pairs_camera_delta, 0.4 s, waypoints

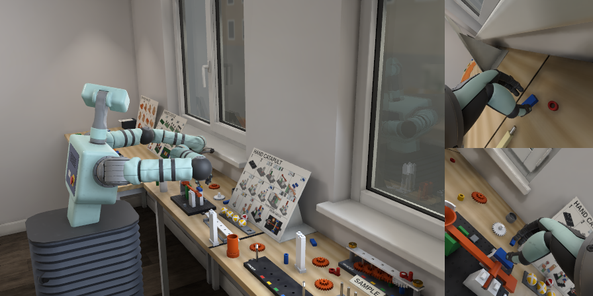R -91 164 2008, 10 93 35, 86 -26 45, 28, tips 12 18 105, 18 59 105, 4 59 105. L -136 117 2468, 3 96 27, 24 26 -94, 30, tips 12 -19 104, 18 -61 105, 3 -61 105. Base. Camera 816, -3 -96 -27

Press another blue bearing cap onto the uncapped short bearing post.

R: position x=-1 y=-1 z=-1 rotation rx=+0.0 ry=+0.0 rz=-0.2 grip=-1 thumb thumb_x=+0 thumb_y=+1 thumb_z=+0 index index_x=+1 index_y=+0 index_z=+0 middle middle_x=+0 middle_y=+0 middle_z=+0 | L: position x=+0 y=+1 z=+0 rotation rx=+0.1 ry=+0.0 rz=+0.0 grip=+1 thumb thumb_x=+0 thumb_y=+0 thumb_z=+0 middle middle_x=+0 middle_y=+0 middle_z=+0 | base forward=+0 left=+0 turn_left=+0.0
